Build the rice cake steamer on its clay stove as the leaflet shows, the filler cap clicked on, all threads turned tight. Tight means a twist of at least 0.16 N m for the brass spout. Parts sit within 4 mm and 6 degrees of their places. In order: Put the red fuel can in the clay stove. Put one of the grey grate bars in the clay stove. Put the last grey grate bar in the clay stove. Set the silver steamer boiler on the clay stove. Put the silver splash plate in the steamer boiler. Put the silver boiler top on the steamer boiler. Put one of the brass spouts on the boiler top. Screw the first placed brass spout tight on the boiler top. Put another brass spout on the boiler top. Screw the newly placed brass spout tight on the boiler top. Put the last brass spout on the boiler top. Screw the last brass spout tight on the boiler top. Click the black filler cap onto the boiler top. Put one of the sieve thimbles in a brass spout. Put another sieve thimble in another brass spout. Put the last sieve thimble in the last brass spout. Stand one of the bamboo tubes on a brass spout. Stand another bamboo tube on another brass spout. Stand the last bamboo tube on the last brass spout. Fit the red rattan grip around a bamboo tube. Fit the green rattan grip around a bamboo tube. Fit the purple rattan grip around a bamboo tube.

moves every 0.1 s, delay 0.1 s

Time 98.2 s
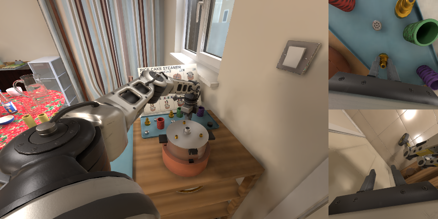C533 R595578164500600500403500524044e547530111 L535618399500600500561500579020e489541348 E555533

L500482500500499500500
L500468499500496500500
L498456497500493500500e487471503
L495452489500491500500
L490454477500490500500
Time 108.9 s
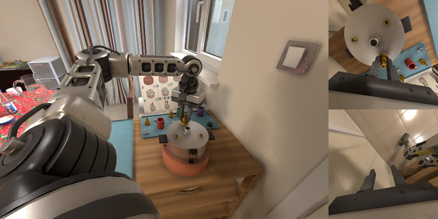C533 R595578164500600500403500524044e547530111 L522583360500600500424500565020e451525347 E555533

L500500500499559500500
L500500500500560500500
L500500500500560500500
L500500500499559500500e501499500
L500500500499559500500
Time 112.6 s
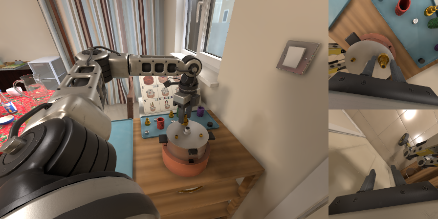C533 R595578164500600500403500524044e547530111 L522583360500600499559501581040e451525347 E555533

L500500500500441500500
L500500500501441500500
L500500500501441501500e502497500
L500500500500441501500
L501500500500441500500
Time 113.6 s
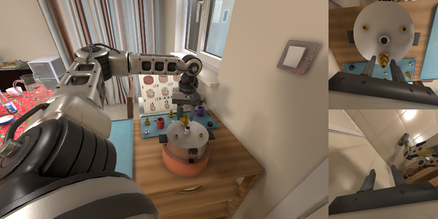C533 R595578164500600500403500524044e547530111 L522582360500600500400500491040e451524347 E555533

L499500500500441500500
L500500500500441501500e501497500
L500500500500441501500
L501500500500445500500
L500500500500465500500
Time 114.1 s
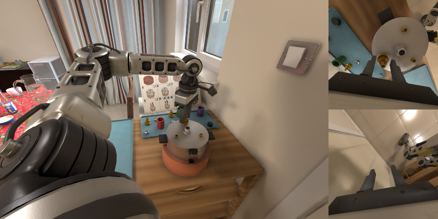C533 R595578164500600500403500524044e547530111 L522583360499600500453500412040e451523347 E555533

L500500500500487500500
hold
hold
L500500500500500500460
hold
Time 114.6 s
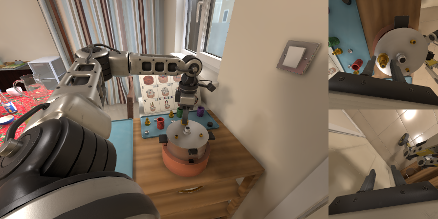C533 R595578164500600500403500524044e547530111 L522583360499600500482500402040e451524347 E555533

hold
hold
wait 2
L500500500500505500500
L500501500500525499500
L500501500500546499500e500500500
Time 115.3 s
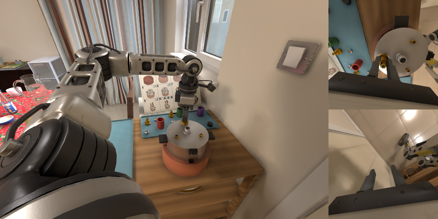C533 R595578164500600500403500524044e547530111 L522583360499600500480500402020e451524347 E555533

L500501500500557499500
L500501500500559500500
L500501500500559500500e500500500
L500501500500559500500
L500501500500559500500
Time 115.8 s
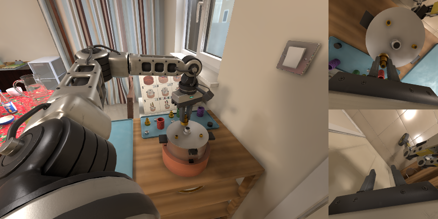C533 R595578164500600500403500524044e547530111 L522583360500600500404500473020e451524347 E555533

L500501500500559500500
L500501500500559500500e501499500
L500501500500559500500
L500501500500560500500
L500501500500560500500
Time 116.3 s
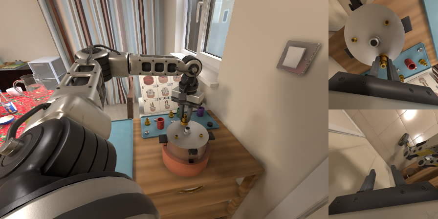C533 R595578164500600500403500524044e547530111 L522583360500600500424500565020e451524347 E555533

L500501500500559500500
L500501500500559500500e501499500
L500501500500559500500
L500501500500559500500
L500501500499559500500
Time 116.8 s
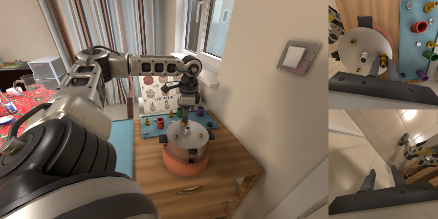C533 R595578164500600500403500524044e547530111 L522583360500600500523500597020e451525347 E555533

L500501500500559500500e501499500
L500501500500559500500
L500501500500559500500
L500501500500559500500
L500501500500559500500
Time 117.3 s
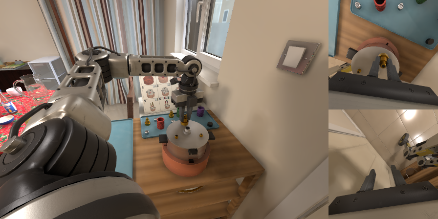C533 R595578164500600500403500524044e547530111 L522583360500600500597500524020e451526347 E555533

L500501500500559500500e501498500
L500501500500560500500
L500501500500560500500
L500501500500555500500
L500501500500534500500
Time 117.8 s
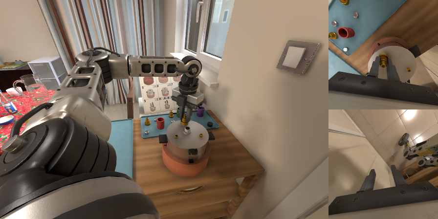C533 R595578164500600500403500524044e547530111 L522583360500600500558500418020e451526347 E555533

L500501500500513500500
hold
hold
L500501500500500500520
hold
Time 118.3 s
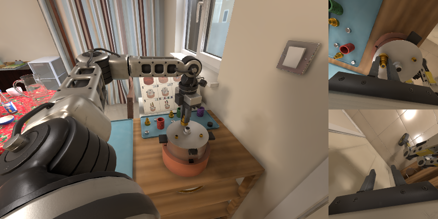C533 R595578164500600500403500524044e547530111 L522583360500600500540500408022e451527347 E555533

hold
hold
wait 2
L500500500500496500500
L500500500500475500500
L500500500500453500500e502497500
